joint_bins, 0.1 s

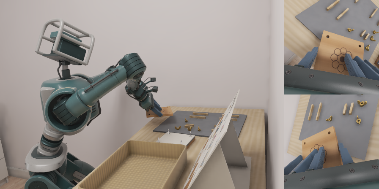R joints 121 8 -115 112 -114 59 130, 467 53 85, 64 19 -75, -13 -93 -35, 38. L joints 100 52 -95 126 -117 71 76, 478 145 85, 59 -16 -79, -11 -99 12, 73. Torso joints 246. Base. Camera 225 -1266 493, 12 97 -22, 99 -14 -9

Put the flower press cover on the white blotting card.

128 128 128 128 128 128 128 83 128 128 128 128 128 128 128 163 128 128 128 127
